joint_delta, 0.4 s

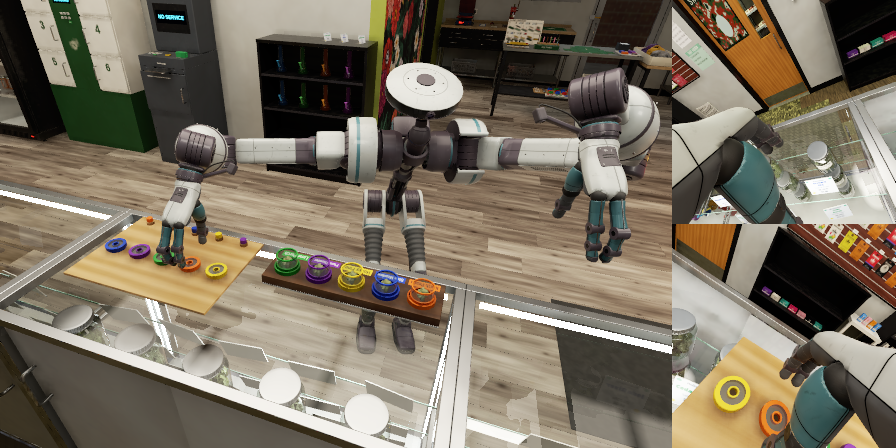R joints -3 87 62 105 74 -80 31, 639 -651 70, 2 0 -100, 94 -33 2, 82, tips 21 7 153, 34 109 154, 9 109 154. L joints 146 39 -73 87 76 -95 46, 831 172 265, 0 0 -100, -100 0 0, 119, tips 21 14 152, 30 -130 154, 6 -130 154. Torso joints 282. Base. Camera 1462 -301 678, -84 2 -54, 1 100 2

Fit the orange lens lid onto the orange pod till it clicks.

R504489498485497503474501t500500500i500500500m500501500 B500500500
